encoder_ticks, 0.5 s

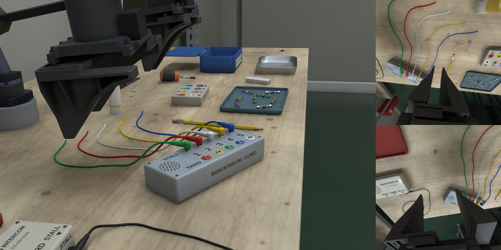R joints 11 6 98 71 86 2, 327 -233 119, 6 9 -99, -16 98 8, 75. L joints 46 20 79 72 93 41, 299 23 125, 13 -7 -99, 8 99 -6, 18. Camera 608 -634 272, -33 88 -34, 94 33 -4
2172,2115,3168,2856,3022,2074,75,2569,2276,2949,2871,3101,2519,18

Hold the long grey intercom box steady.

2167,2083,3221,2744,2948,1886,75,2546,2301,2910,2782,3129,2393,18
